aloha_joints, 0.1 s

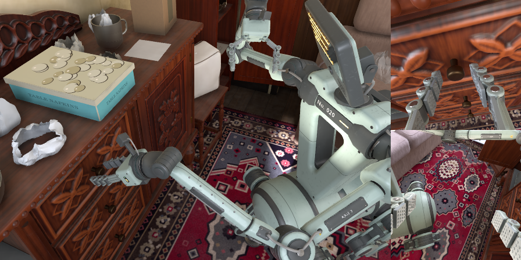R joints 21 73 49 138 -41 94 5, 266 -210 978, 35 69 -63, 90 -43 3, 116. L joints 70 9 -51 73 -127 58 5, 767 -123 822, 59 -60 -54, -71 -70 0, 48. Torso joints 166. Camera 737 487 1487, -27 -69 -67, -93 37 0
[1.219, 0.149, -0.887, 1.281, -2.222, 1.017, 0.089, 0.41, 0.366, 1.269, 0.863, 2.409, -0.713, 1.643, 0.081, 1.00, 0.166]

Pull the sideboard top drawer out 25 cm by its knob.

[1.224, 0.136, -0.891, 1.254, -2.221, 1.006, 0.080, 0.07, 0.366, 1.269, 0.863, 2.409, -0.712, 1.643, 0.081, 1.00, 0.166]
